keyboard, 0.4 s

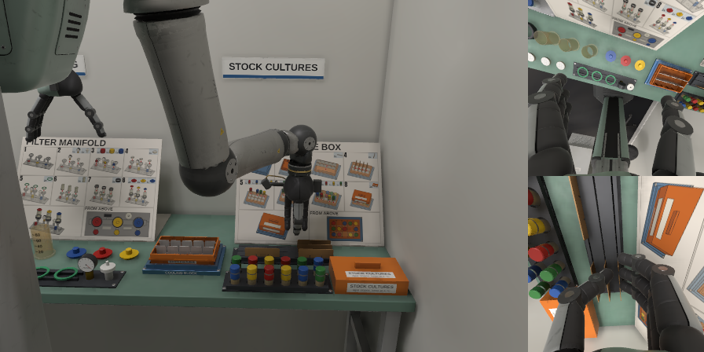R 92 449 929, -1 100 1, 2 -1 100, 7, tips 0 -13 145, 23 12 147, 0 12 147, -23 11 146. L -462 195 901, 0 100 0, 98 0 19, 126, tips 0 76 145, 23 -74 147, 0 -74 147, -23 -74 147. Base. Camera 529, 0 32 95, 100 -1 0

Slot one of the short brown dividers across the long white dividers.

R> d42 f14 w4
